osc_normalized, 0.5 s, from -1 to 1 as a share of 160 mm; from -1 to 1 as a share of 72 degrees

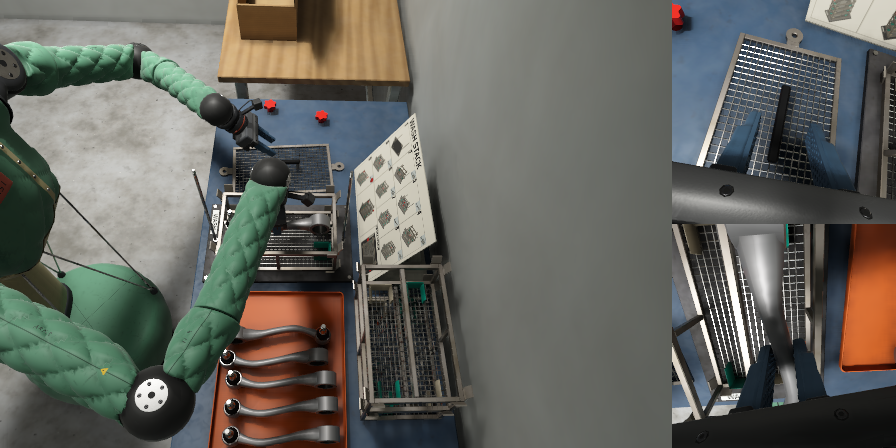R 737 -47 176, 1 0 -100, 11 -99 0, 19. L 722 279 119, 67 1 -75, 2 -100 1, 45. Base. Camera 784 -694 1221, 9 53 -85, 100 -8 5

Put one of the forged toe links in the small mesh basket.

[0.001, 0.005, -0.396, 0.006, 0.006, 0.000, 1.00, 0.000, 0.000, 0.000, 0.000, 0.000, 0.000, 0.19, 0.000, 0.000, 0.000]
